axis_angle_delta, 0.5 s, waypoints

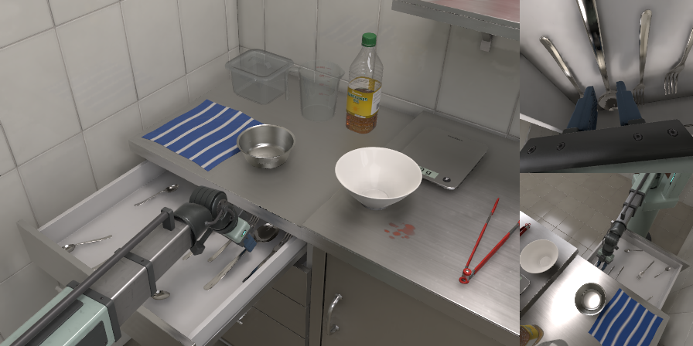R 541 624 49, 34 32 -88, -68 73 0, 31. Camera 496 -374 1033, 7 79 -61, 99 -11 -3

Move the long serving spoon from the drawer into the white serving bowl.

position: 1.0 1.0 -2.6; rotation: -0.36 -0.08 -0.93 0.1; gripper: 3.0
